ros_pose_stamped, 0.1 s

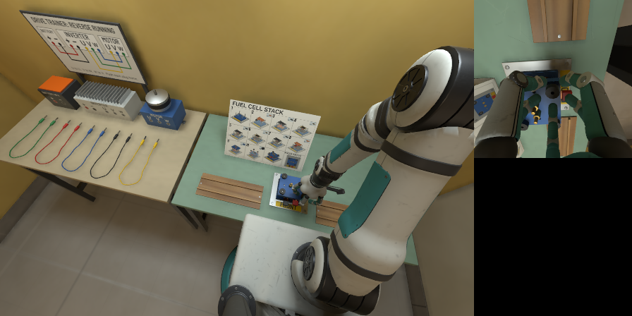R 366 -14 101, 0 0 -100, -54 84 0, 45, tips 0 -30 146, 29 -9 147, 18 25 147, -18 25 147, -29 -10 146. Base. Camera 8 203 909, 50 13 -86, 25 -97 0
pose: {position: {x: 0.3661, y: -0.0140, z: 0.1006}, orientation: {x: 0.284, y: -0.959, z: -0.001, w: 0.002}}
gripper: {position: 0.0448}
thumb: {thumb_x: 0.0000, thumb_y: -0.0299, thumb_z: 0.1463}
index: {index_x: 0.0292, index_y: -0.0094, index_z: 0.1466}
middle: {middle_x: 0.0179, middle_y: 0.0247, middle_z: 0.1466}
ring: {ring_x: -0.0181, ring_y: 0.0248, ring_z: 0.1470}
little: {little_x: -0.0289, little_y: -0.0097, little_z: 0.1464}
base: {forward: 0.0000, left: 0.0000, turn_left: 0.000}

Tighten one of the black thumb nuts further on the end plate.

pose: {position: {x: 0.3662, y: -0.0134, z: 0.0935}, orientation: {x: 0.358, y: -0.934, z: -0.001, w: -0.002}}
gripper: {position: 0.0447}
thumb: {thumb_x: 0.0000, thumb_y: -0.0293, thumb_z: 0.1461}
index: {index_x: 0.0294, index_y: -0.0099, index_z: 0.1458}
middle: {middle_x: 0.0181, middle_y: 0.0248, middle_z: 0.1463}
ring: {ring_x: -0.0181, ring_y: 0.0247, ring_z: 0.1470}
little: {little_x: -0.0284, little_y: -0.0105, little_z: 0.1466}
